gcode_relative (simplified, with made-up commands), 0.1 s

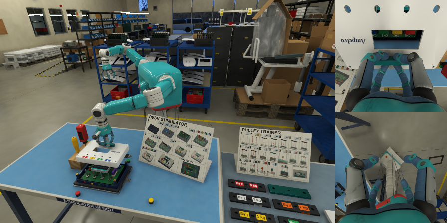R 359 -360 321, -1 0 -100, -100 -1 1, 72, tips 0 -43 123, 43 0 123, 0 43 123, -43 0 123. L 488 445 162, 0 -1 -100, 98 18 0, 19, tips 0 16 122, 17 0 122, 0 -16 123, -17 0 123. Base. Camera 477 1377 800, -33 -83 -45, -92 38 -2

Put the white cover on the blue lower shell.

T1 G91 G1 X0.0 Y0.0 Z0.0 A0.0 B0.0 C0.0 S71.9
T2 G91 G1 X3.3 Y4.1 Z-3.7 A0.0 B0.0 C0.0 S3.9
